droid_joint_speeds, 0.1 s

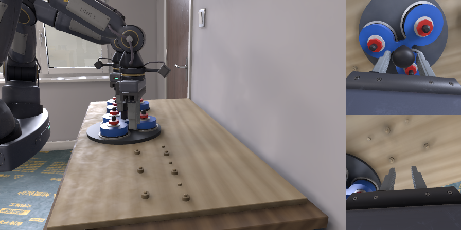R joints -18 31 -35 91 -3 59 6, 489 -300 126, 0 0 -100, -28 -96 0, 35. L joints -69 67 -65 83 41 70 159, 465 -44 114, 0 0 -100, 42 91 0, 57. Torso joints 518. Base. Camera 448 -1061 358, 18 95 -27, 98 -19 0

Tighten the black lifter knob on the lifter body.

[0.00, 0.00, 0.00, 0.00, 0.00, 0.00, 0.00, 0.68, 0.02, 0.01, 0.00, -0.03, 0.00, 0.02, 0.03, 0.84, 0.000, 0.000, 0.000, 0.00]
